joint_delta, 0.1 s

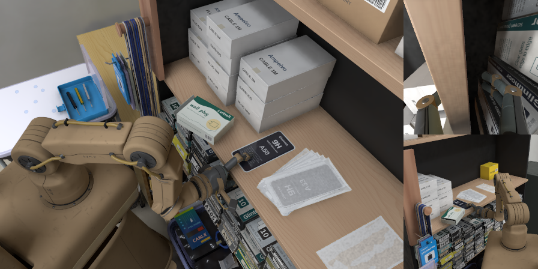R joints 70 67 117 104 102 -34, 341 -321 316, 89 -43 -15, -13 6 -99, 43, tips 0 -33 123, 10 25 123, -10 25 123. Torso joints 378. Camera -132 -469 1029, 54 32 -78, 51 -86 0

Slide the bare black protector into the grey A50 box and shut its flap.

R541481532449483496484t500513498i500500500m500500500
